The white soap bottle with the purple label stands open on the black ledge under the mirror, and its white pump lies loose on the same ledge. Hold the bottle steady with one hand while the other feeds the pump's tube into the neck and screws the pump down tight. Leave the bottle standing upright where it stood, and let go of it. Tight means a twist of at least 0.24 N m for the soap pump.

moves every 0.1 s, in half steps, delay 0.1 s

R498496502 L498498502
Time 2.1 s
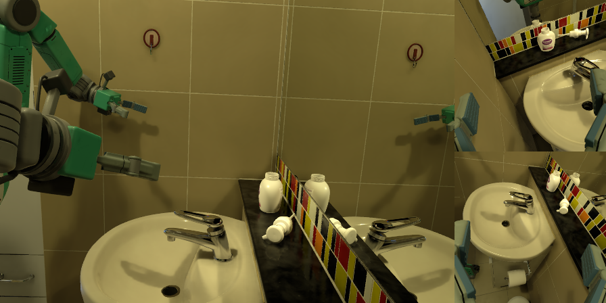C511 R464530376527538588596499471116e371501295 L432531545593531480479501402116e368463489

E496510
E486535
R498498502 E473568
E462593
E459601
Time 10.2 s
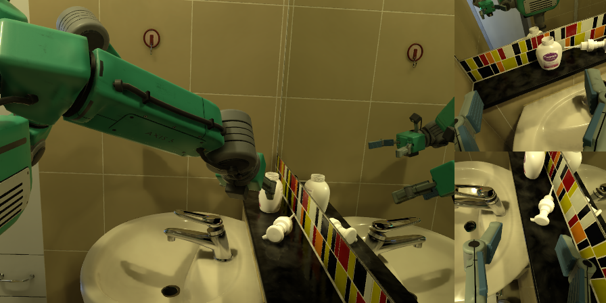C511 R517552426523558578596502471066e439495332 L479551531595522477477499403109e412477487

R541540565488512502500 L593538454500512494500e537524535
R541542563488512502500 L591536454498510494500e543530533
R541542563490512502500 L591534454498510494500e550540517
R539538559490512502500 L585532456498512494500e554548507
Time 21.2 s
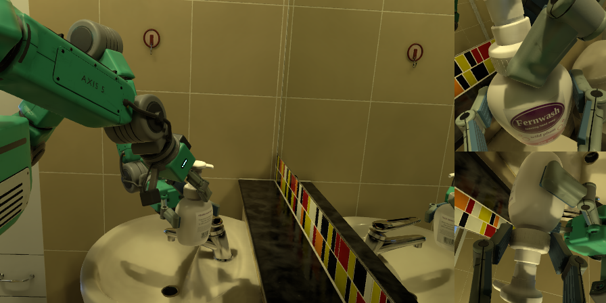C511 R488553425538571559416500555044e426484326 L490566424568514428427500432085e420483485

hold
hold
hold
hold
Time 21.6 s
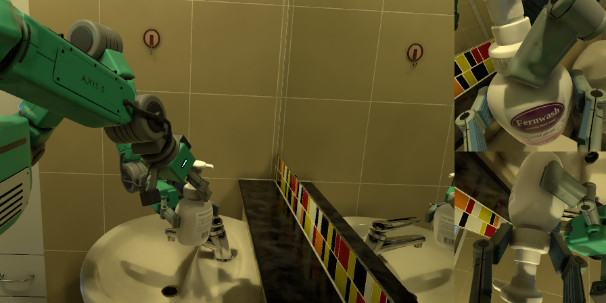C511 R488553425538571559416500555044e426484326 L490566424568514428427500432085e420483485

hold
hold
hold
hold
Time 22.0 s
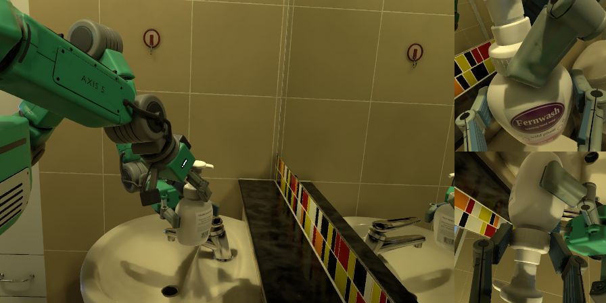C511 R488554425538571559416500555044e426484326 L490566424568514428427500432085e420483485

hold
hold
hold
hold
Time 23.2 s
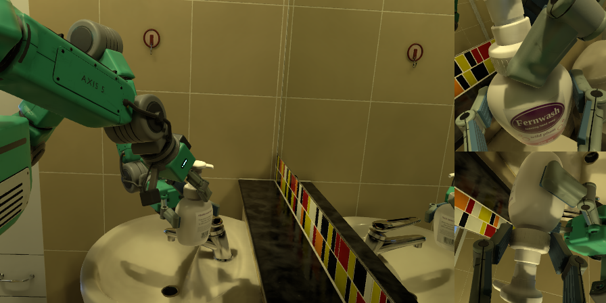C511 R488554425538571559416500555044e426484326 L490566424568514428427500432085e420483485

hold
hold
hold
hold
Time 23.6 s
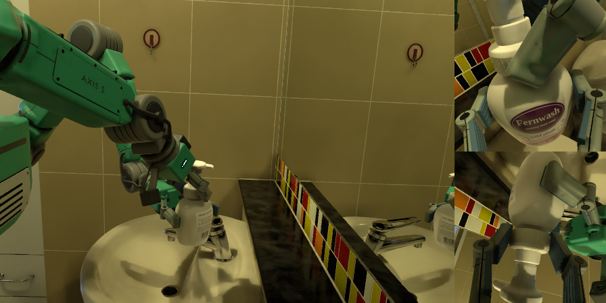C511 R488553425538571559416500555044e426484326 L490566424568514428427500432085e420483485

hold
hold
hold
hold
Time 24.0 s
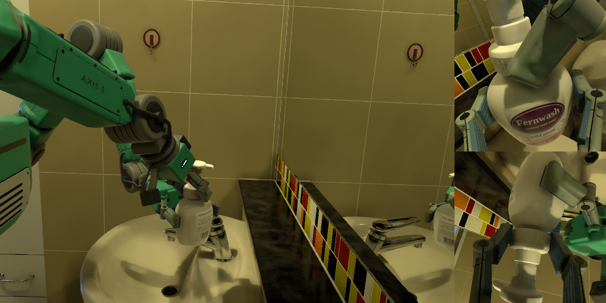C511 R488554425538571559416500555044e426484326 L490566424568514428427500432085e420483485

hold
hold
hold
hold
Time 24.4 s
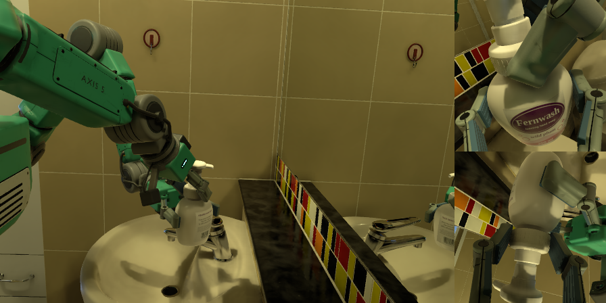C511 R488554425538571559416500555044e426484326 L490566424568514428427500432085e420483485

R498496502500500498518
hold
hold
hold
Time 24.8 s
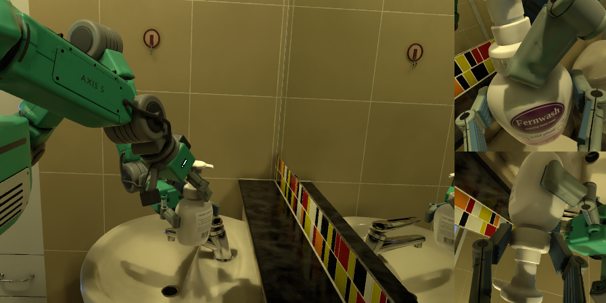C511 R489553425539571559416500555054e425484326 L490566424568514428427500432085e420483485

hold
hold
R496496500498500502500
R494490496488500508500
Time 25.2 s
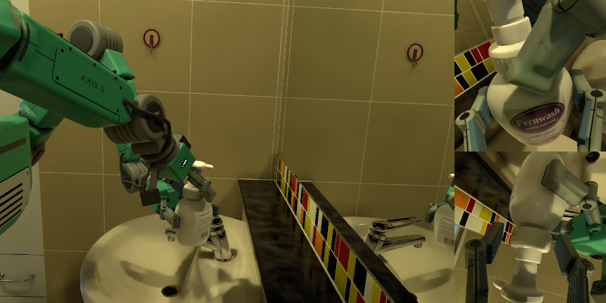C511 R489553425539571559416500555063e425484326 L490566424568514428427500432085e420483485

R490480490478500516500
R484464482468500521500
R480452478459496523500
R482442482452478519500
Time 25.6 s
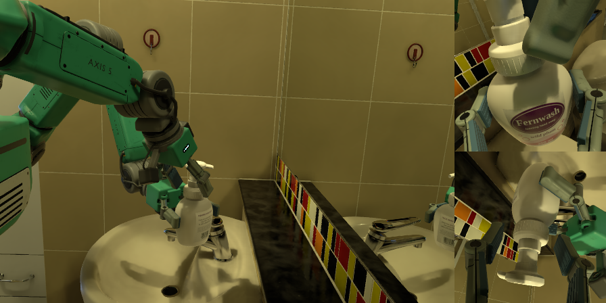C511 R487549422530584545416500555063e427485327 L490566424568514428427500432085e420483485

R490440492448454513500
R498442502448430511500
R504448510450414509500e550524593
R512464520458406509500e552532597
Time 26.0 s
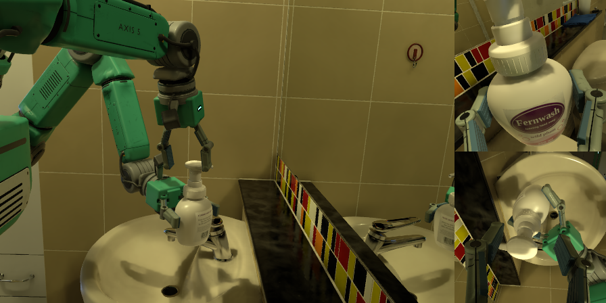C511 R486537420510598518402506519063e431484338 L490566425568514428427500432085e420483485

R515482528468404507496e548538593
R513494526482404504500
R510498520494406500500
R504496508500406498500
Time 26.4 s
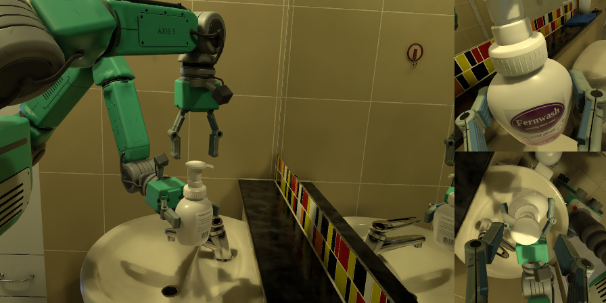C511 R489533425499600501413500451063e439491355 L490566425568514428427500432085e420483485

R498498502500406498500
R498498500500406496500e520524496
R498498500500408498500
R498498500500422498500
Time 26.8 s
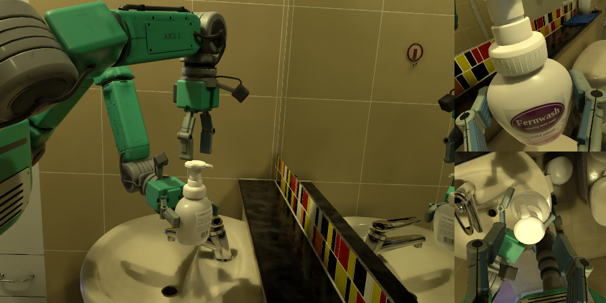C511 R489533426500600501463501407059e443495355 L490566425568514428427500432085e420483485

R498498500500442498500
R496496500500468500500
hold
hold
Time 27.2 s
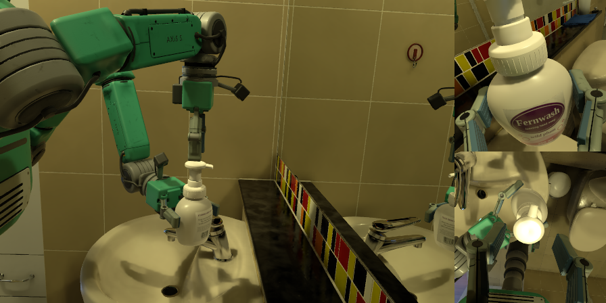C511 R489533425500600501498501400059e445497355 L490566425568514428427500432085e420483485

hold
hold
hold
hold
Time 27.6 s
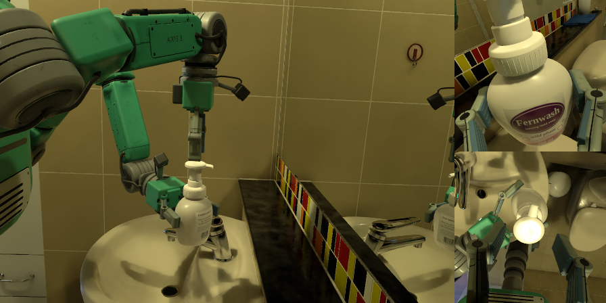C511 R489533425499600501498501400059e445497355 L490566425568514428427500432085e420483485

R496498498
hold
hold
R498496502
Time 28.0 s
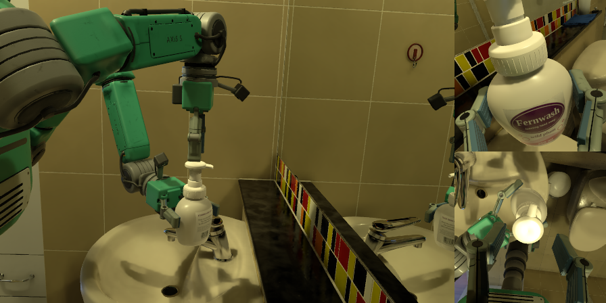C511 R489533425500600501498501400059e445497355 L490566425568514428427500432085e420483485

hold
hold
hold
hold
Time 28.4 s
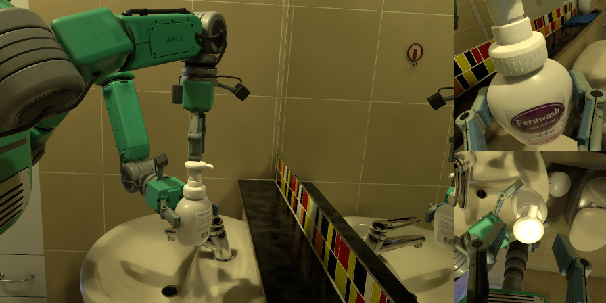C511 R489533425500600501497501400059e445497355 L490566425568514428427500432085e420483485

hold
hold
hold
hold
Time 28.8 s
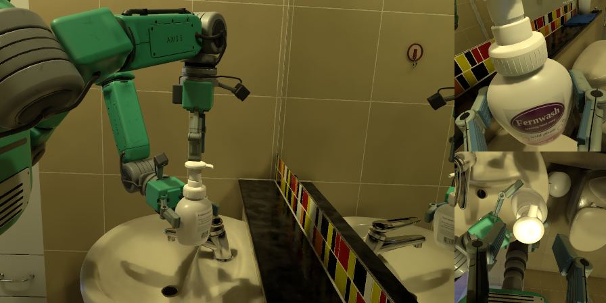C511 R489533425500600501497501400059e445497355 L490566425568514428427500432085e420483485

hold
hold
hold
hold
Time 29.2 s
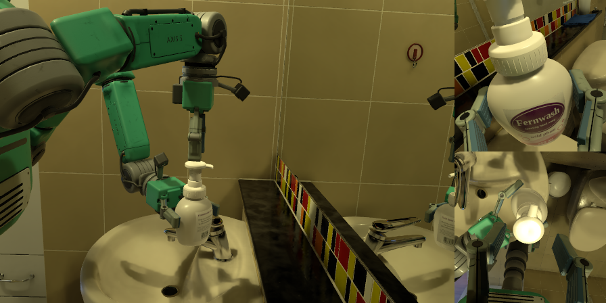C511 R489533425500600501497501400059e445497355 L490566425568514428427500432085e420483485

hold
hold
hold
hold
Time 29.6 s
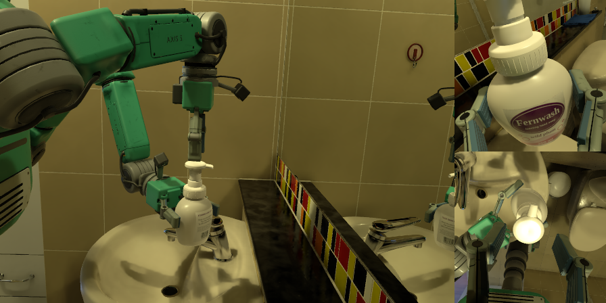C511 R489533425500600501497501400059e445497355 L490566425568514428427500432085e420483485

hold
hold
hold
hold
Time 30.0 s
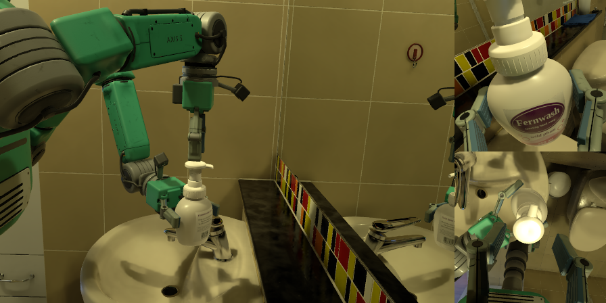C511 R489533425500600501497501400059e445497355 L490566425568514428427500432085e420483485

hold
hold
hold
hold
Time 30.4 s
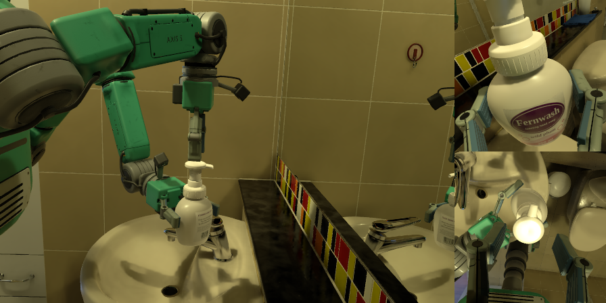C511 R489533425500600501497501400059e445497355 L490566425568514428427500432085e420483485

hold
hold
hold
hold
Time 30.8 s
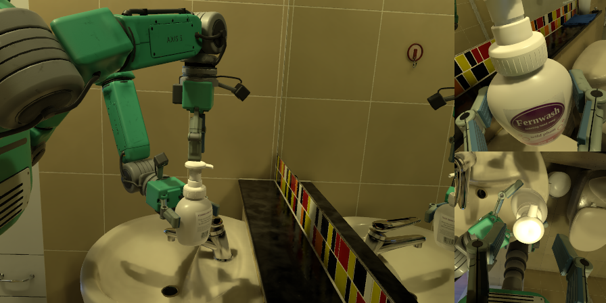C511 R489533425500600501497501400059e445497355 L490566425568514428427500432085e420483485

hold
hold
hold
hold
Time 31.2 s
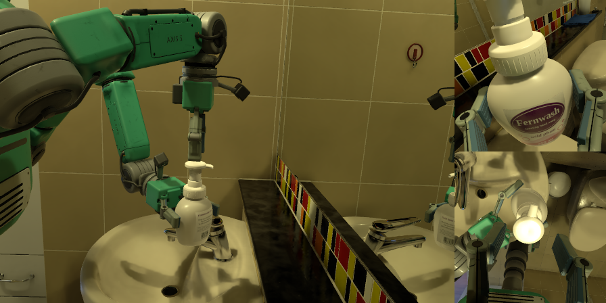C511 R489533425500600501497501400059e445497355 L490566425568514428427500432085e420483485

hold
hold
hold
R496508500
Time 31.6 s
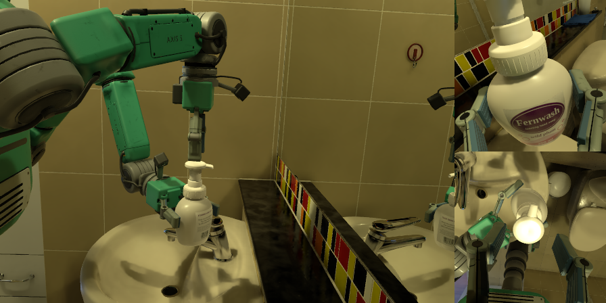C511 R489533425500600501497501400059e445497355 L490566425568514428427500432085e420483485

R496520502
R496538502e516522492
R496550504
R496556504
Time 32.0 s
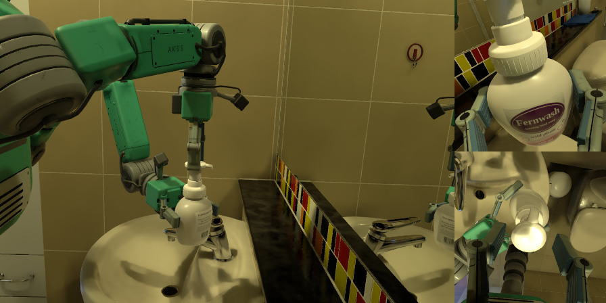C511 R489539426500600501497501400059e446499354 L490566425568514428427500432085e420483485

R496552502
R496542500
R496532500
R498522500
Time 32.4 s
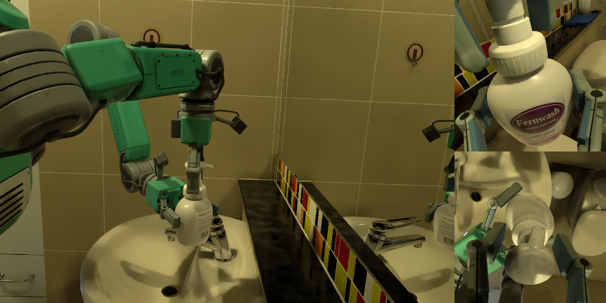C511 R489550426500600501497501400059e448502351 L490566425568514428427500432085e420483485

R498514500500498500478
hold
hold
hold
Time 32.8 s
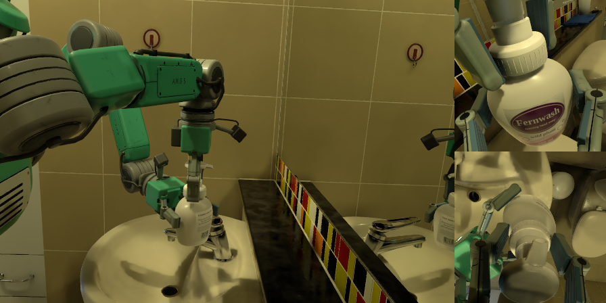C511 R489553426499600501498501400045e449504351 L490566425568514428427500432085e420483485

hold
hold
R498496502500506500500
R496496502500526500500e502502506
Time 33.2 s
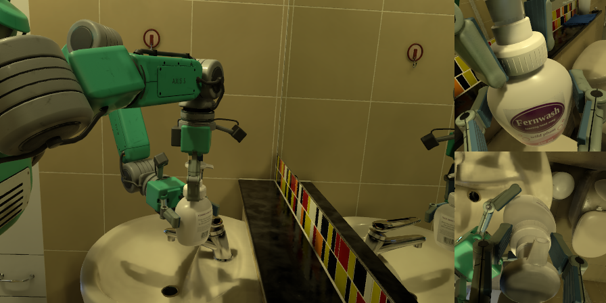C511 R489553426499600501498501400045e449504351 L490566425568514428427500432085e420483485

R496496502500552500500
R496496500500578500500
R496496500498596500500e490482510
R496496502498604500500
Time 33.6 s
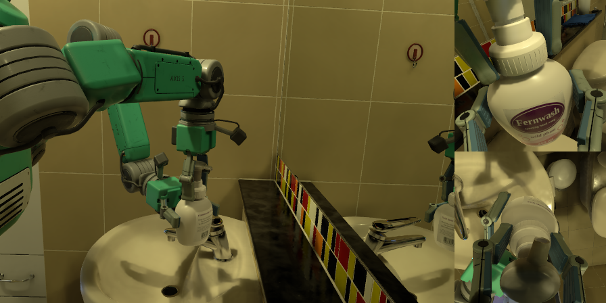C511 R489553426500600501456501410045e448502351 L490566425568514428427500432085e420483485

R498498502500606500500
R498498500500606500500
R498496500500604500500e486482514
R498496500500606500500
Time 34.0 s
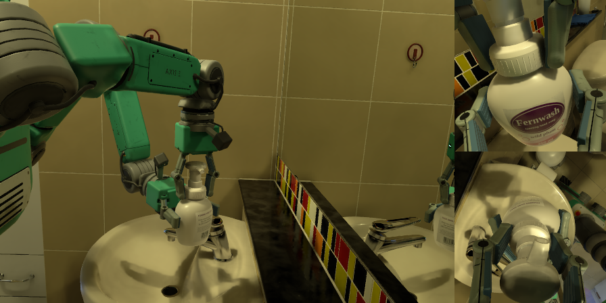C511 R489554426500600501406500465045e444496353 L490566425568514428427500432085e420483485

R498496502500606500500
R498496502500606500500e482480520
R496496502500606500500
R496496500500606500500
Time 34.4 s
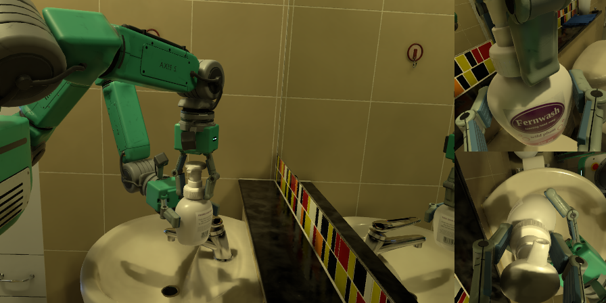C511 R489554426500600501413499549045e439490358 L490566425568514428427500432085e420483486

R498496500500606500500
R498496500500606500500e481484528
R498496502500606500500
R498498500500604500500
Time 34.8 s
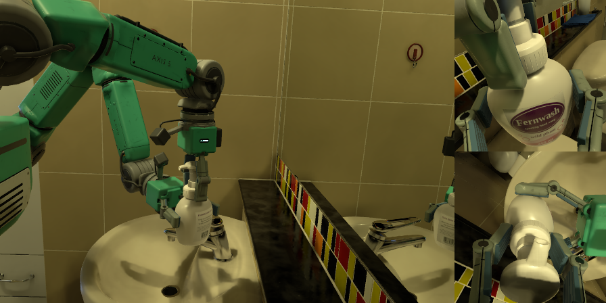C511 R489554426500600501471499596045e433485363 L490566425568514428427500432085e420483486

R496496502500604500500
R496496500500606500500e479486534
R498496502500606500500
R498498500500606500500
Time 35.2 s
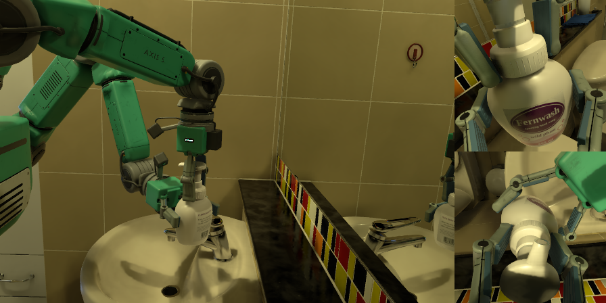C511 R489554426500600501537500593045e428482368 L490566425568514428427500432085e420483485

R498496500500606500500
R496496500500604500500e479494538
R498496500500604500500
R498498500500606500500e483498536
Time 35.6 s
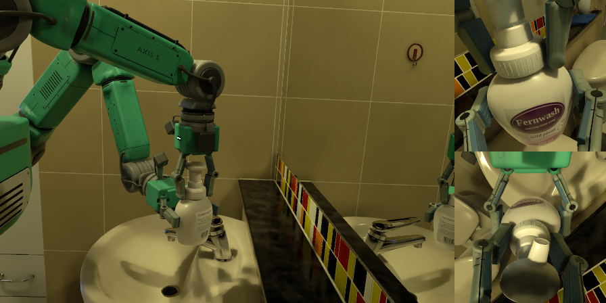C511 R489554426499600501594501533045e421479378 L490566425568514428427501432085e420483485

R498496500500604498500e489500524
R498496500500588498500
R498496500500568500513
R498496500500540500500
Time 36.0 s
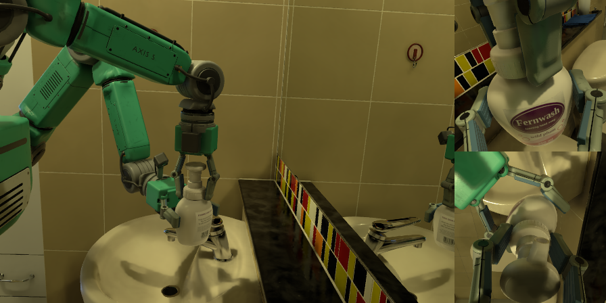C511 R489554426499600501597501475045e419478382 L490566425568514428427500432085e420483485

hold
hold
R496494498
R496476498
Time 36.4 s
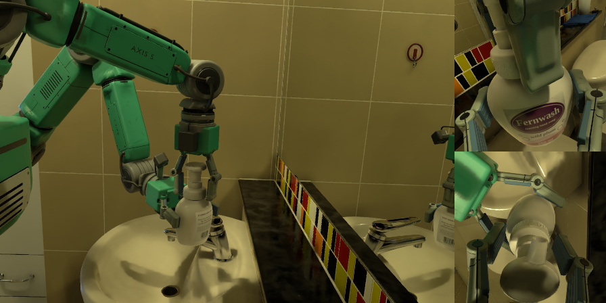C511 R489554426499600501593501464058e417478384 L490566425568514428427500432085e420483485

R496454498e502498492 L498496500
R498432498e500496490
R498422498500496500500e500498492
R498432500500474500500e506500488
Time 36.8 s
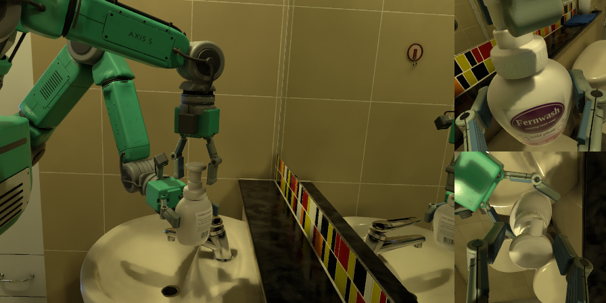C511 R489544426500600501593501464058e416477383 L490566425568514428427500432085e420483485

R498452500500448500500e516502480
R498476498500422498500e525506473
R498492498500404498500e529510467
R496498498500396500500e533512467
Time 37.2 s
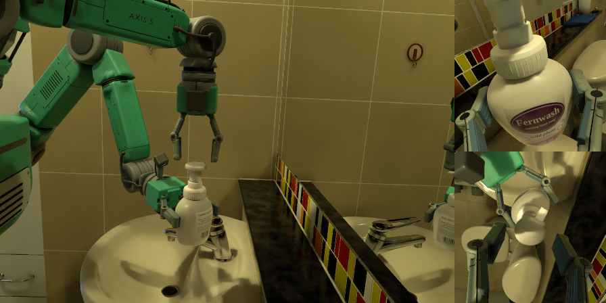C511 R489535426500600501600500507058e417476379 L490566425568514428427500432085e420483485

R498496498500394500500
R498498500500392500500
R498498500500394498500
R496496500500394498500e533518469
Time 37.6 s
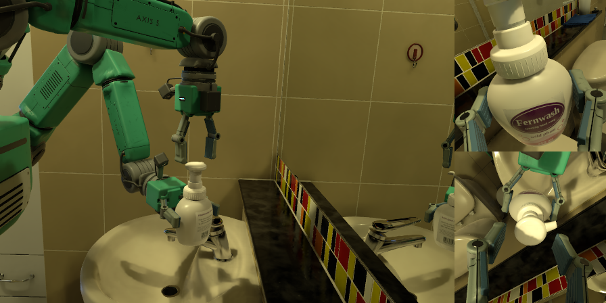C511 R489535426500600500559500581058e424479370 L490566425568514428427500432085e420483485

R496496498500394500500
R498498498500394500500
R498498500500394500500
R496498500500392500500
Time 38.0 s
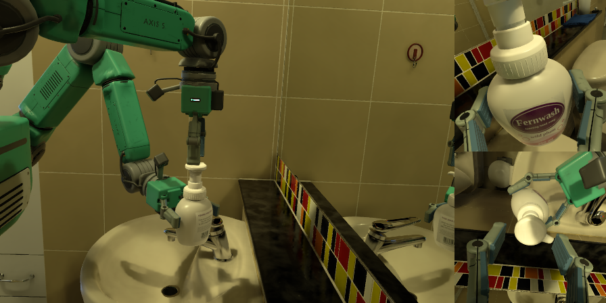C511 R489535426500600500486500599058e430482364 L490566425568514428427500432085e420483485

R496498500500394500500e532526479
R498498500502394500500
R498498500502396500500
R496496500500410498500
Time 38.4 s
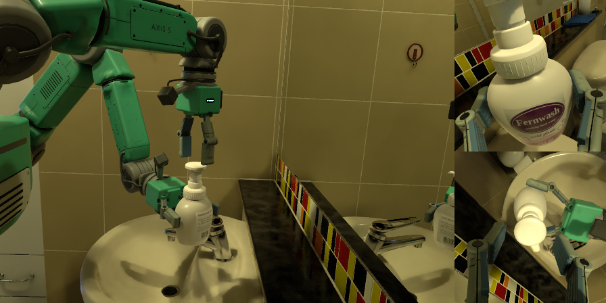C511 R489535426499600501421499561058e435486360 L490566425568514428427500432085e420483485

R496500500500432498500
R496520502500460500500
R498544500e520522490
R498560500e522522490
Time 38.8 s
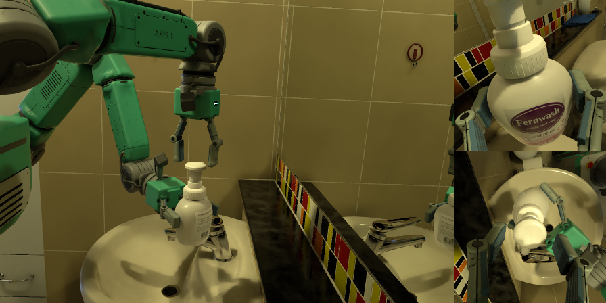C511 R489539426500600501405499532058e437488358 L490566425568514428427500432085e420483485

R498562502e518520490
R496554502e516518494
R496540500
R498524500
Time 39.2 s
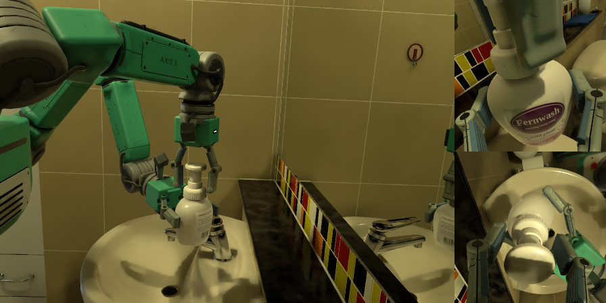C511 R489552426499600501405499532058e441492356 L490566425568514428427500432085e420483485

R498512500500500500478
hold
hold
hold
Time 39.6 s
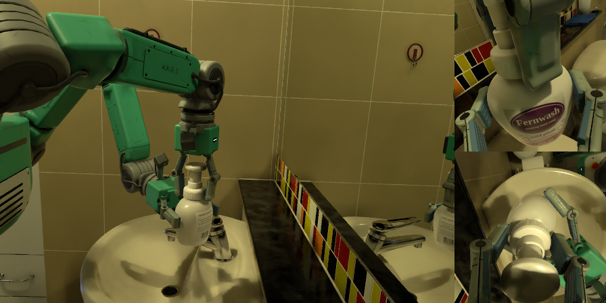C511 R489554426499600501405499532045e441493356 L490566425568514428427500432085e420483485

hold
hold
hold
hold
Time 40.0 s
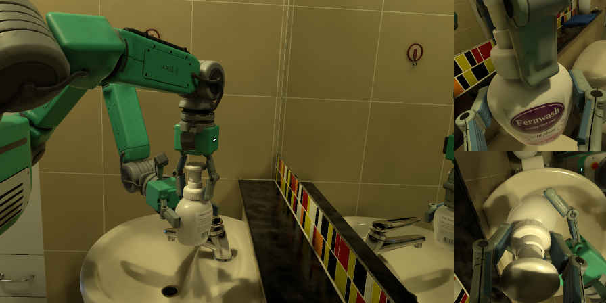C511 R489554426499600501405499532045e441493356 L490566425568514428427500432085e420483485

hold
hold
hold
hold
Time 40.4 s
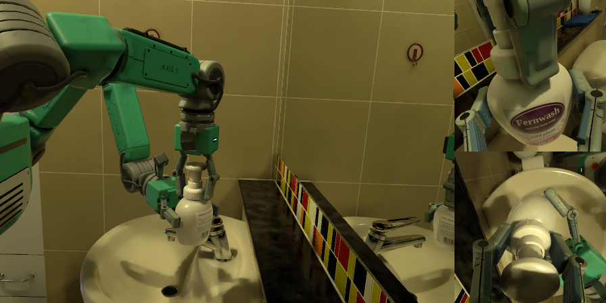C511 R489554426499600501405499532045e441493356 L490566425568514428427500432085e420483485

hold
hold
hold
hold
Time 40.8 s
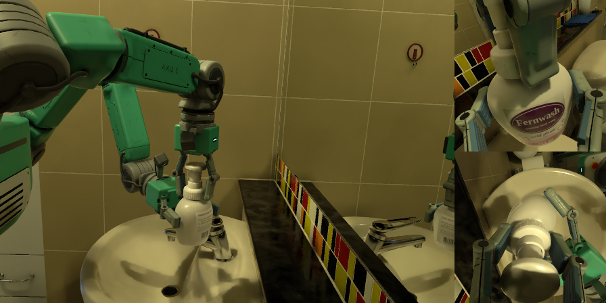C511 R489554426499600501405499532045e441493356 L490566425568514428427500432085e420483485

hold
hold
hold
hold
